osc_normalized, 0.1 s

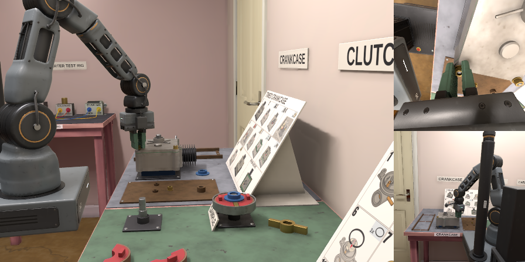R 335 203 109, 0 0 -100, 95 31 0, 12. Base. Camera 315 -974 354, 17 97 -17, 98 -18 -2

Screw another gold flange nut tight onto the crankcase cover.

[0.000, 0.000, 0.000, 0.000, 0.000, -0.325, 0.86, 0.000, 0.000, 0.000]
